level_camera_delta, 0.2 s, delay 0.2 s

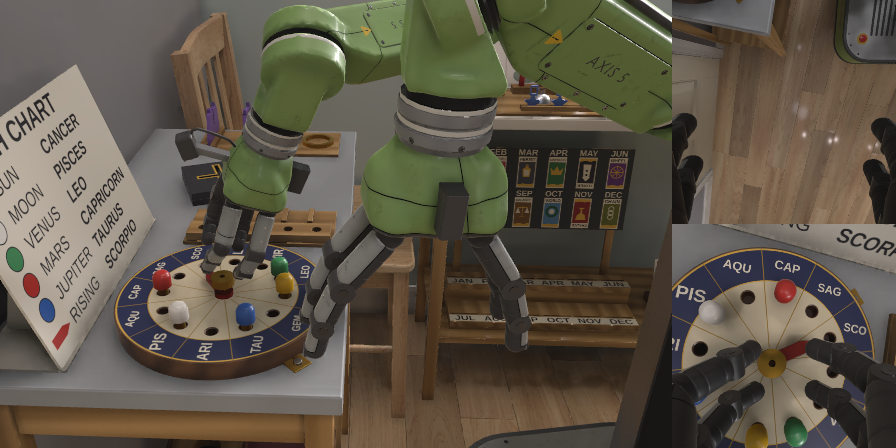R -128 398 672, -38 92 9, -16 -16 97, 32, tips 18 -24 147, 18 24 147, -18 24 147, -18 -24 147. L 56 303 408, -6 100 6, 99 6 12, 126, tips 18 74 147, 18 -74 147, -18 -74 147, -18 74 147. Camera 474, 0 47 88, 100 0 0

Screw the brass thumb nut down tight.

R506504505506444463501t500500500i500500500m500500500r500500500 L500500500
